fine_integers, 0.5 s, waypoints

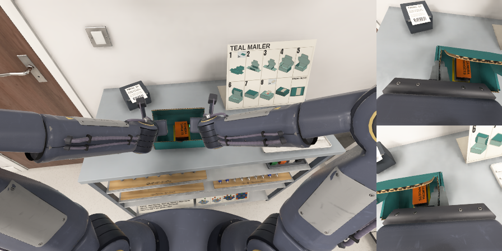R 464 -59 985, 73 3 -69, 1 -100 -4, 2. L 450 130 983, 72 5 -69, 9 -100 2, 2. Base. Head 0 52. Camera 47 0 1493, 61 0 -79, 0 -100 0
46371,-5913,98481,-28512,139,-12282,181,45042,12988,98318,-28696,-1482,-12351,180,0,0,0,-11,9078

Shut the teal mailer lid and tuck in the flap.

46375,-5908,98324,-28603,130,-12157,0,43897,12928,99418,-29060,-1628,-12084,3066,-11,1,1,-33,9077
